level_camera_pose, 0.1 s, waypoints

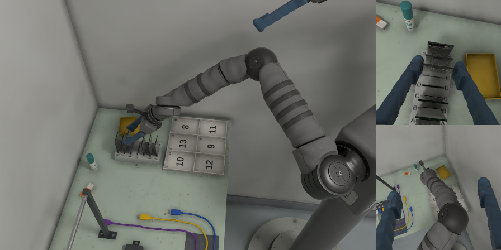R 190 525 758, -70 67 26, 33 -3 95, 124. L -224 1109 794, -63 78 8, 12 0 99, 49. Camera 1246, 0 80 60, 100 0 0
R547631440430567526533497595124 L444777448437578508512500599049

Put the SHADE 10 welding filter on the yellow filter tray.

R547631440431567526532497595124 L444765450438578507512501599041
